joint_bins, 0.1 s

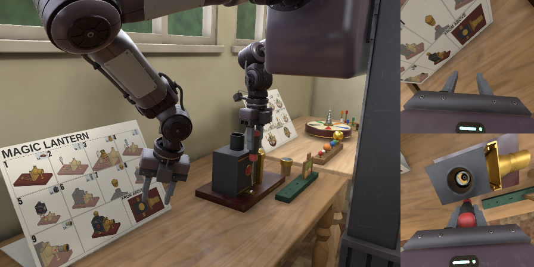R joints 77 55 -112 129 -67 -26 -8, 286 -186 991, 0 2 -100, -20 -98 -1, 29. L joints 62 60 -110 121 -37 -46 -94, 350 200 934, 31 -2 -95, -67 -71 -21, 44. Torso joints 921. Base. Camera -179 750 1292, 57 -78 -25, -81 -59 2

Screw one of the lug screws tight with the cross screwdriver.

130 127 126 127 128 129 85 0 128 128 128 128 128 128 128 103 128 128 128 128
